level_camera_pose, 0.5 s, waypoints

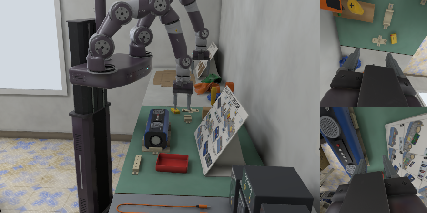R 110 520 1488, 0 100 -1, 100 0 -6, 52. L 237 441 1879, 1 100 0, -100 1 8, 78. Base. Camera 697, 0 33 94, 100 -1 0
R528630622500600499600500494052 L559610720501600500400501508078 B500500500

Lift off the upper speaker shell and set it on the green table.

R530630626500600500600500496052 L552611726500600500408500540078
